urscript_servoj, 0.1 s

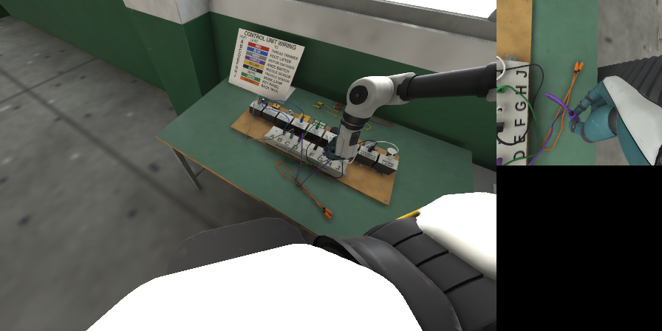R joints -31 117 103 -62 64 -2, 344 -371 213, 39 20 -90, -90 -11 -42, 2, tips 15 35 125, 15 60 126, 7 45 64, -10 43 56, -21 42 51. Torso joints 363. Base. Head -12 57. Camera 71 -20 689, 50 -11 -86, -21 -98 0
servoj([-0.5413, 2.0464, 1.8013, -1.0814, 1.1211, -0.0294])
rq_move(250)
set_thumb([0.015, 0.035, 0.125])
set_index([0.015, 0.060, 0.126])
set_middle([0.007, 0.045, 0.064])
set_ring([-0.010, 0.043, 0.056])
set_little([-0.021, 0.042, 0.051])
set_torso([0.363])
set_base([0.000, 0.000, 0.0000])
set_head([-0.2154, 1.0018])

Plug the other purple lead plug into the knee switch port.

servoj([-0.5135, 2.1133, 1.7825, -1.1651, 1.1126, -0.0724])
rq_move(255)
set_thumb([0.015, 0.043, 0.122])
set_index([0.017, 0.051, 0.124])
set_middle([0.006, 0.045, 0.063])
set_ring([-0.010, 0.042, 0.056])
set_little([-0.022, 0.041, 0.051])
